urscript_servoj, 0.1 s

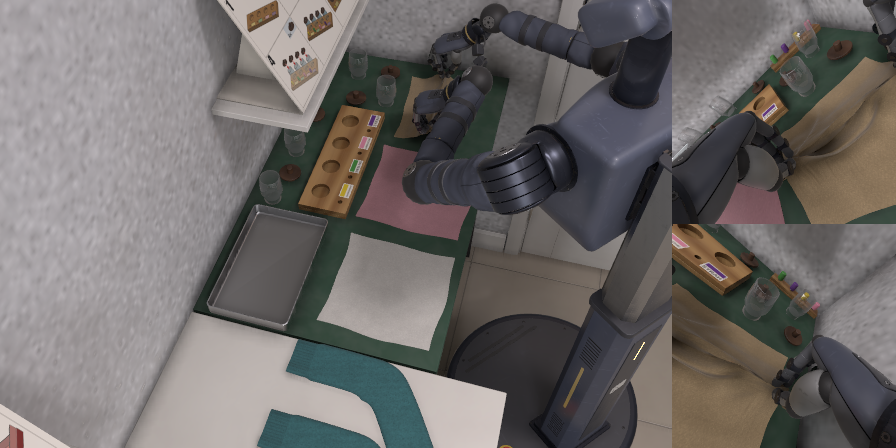R joints 52 21 -47 56 62 -51 -24, 700 -143 51, 5 3 -100, 76 64 6, 2, tips 14 33 124, 21 46 124, 4 55 124, -13 48 122, -28 49 109. L joints 44 3 -63 81 0 -100 88, 567 8 50, 4 3 -100, -84 -54 -5, 0, tips 18 -40 122, 21 -55 124, 4 -47 125, -13 -47 122, -28 -49 109. Torso joints 757. Base. Camera -475 883 1372, 54 -30 -79, -54 -84 -5
servoj([0.9139, 0.3614, -0.8264, 0.9694, 1.0782, -0.8958, -0.4189]) # right
rq_move(248) # right
set_thumb([0.014, 0.033, 0.124]) # right
set_index([0.021, 0.046, 0.124]) # right
set_middle([0.004, 0.055, 0.124]) # right
set_ring([-0.013, 0.048, 0.122]) # right
set_little([-0.028, 0.049, 0.109]) # right
servoj([0.7690, 0.0552, -1.1077, 1.4083, -0.0035, -1.7431, 1.5331]) # left
rq_move(255) # left
set_thumb([0.018, -0.040, 0.122]) # left
set_index([0.021, -0.055, 0.124]) # left
set_middle([0.004, -0.047, 0.125]) # left
set_ring([-0.013, -0.047, 0.122]) # left
set_little([-0.028, -0.049, 0.109]) # left
set_torso([0.757])
set_base([0.000, 0.000, 0.0000])

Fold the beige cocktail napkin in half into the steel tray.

servoj([0.9109, 0.3691, -0.8207, 0.9854, 1.0841, -0.9004, -0.4139]) # right
rq_move(255) # right
set_thumb([0.016, 0.042, 0.121]) # right
set_index([0.020, 0.041, 0.122]) # right
set_ring([-0.013, 0.047, 0.122]) # right
servoj([0.7700, 0.0568, -1.1070, 1.4199, -0.0094, -1.7570, 1.5371]) # left
set_thumb([0.016, -0.042, 0.122]) # left
set_index([0.021, -0.055, 0.123]) # left
set_middle([0.004, -0.044, 0.124]) # left
set_little([-0.027, -0.050, 0.109]) # left
set_base([0.000, 0.000, 0.0001])
